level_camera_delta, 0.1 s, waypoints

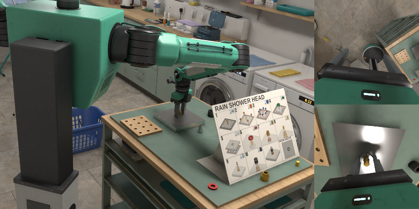R 167 783 1659, 0 100 0, 65 0 76, 38. L -407 431 1857, 0 100 0, 96 0 -27, 110. Base. Camera 837, 3 41 91, 100 -7 0

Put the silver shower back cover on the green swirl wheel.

R500500500500501500518 L500500500 B500500500
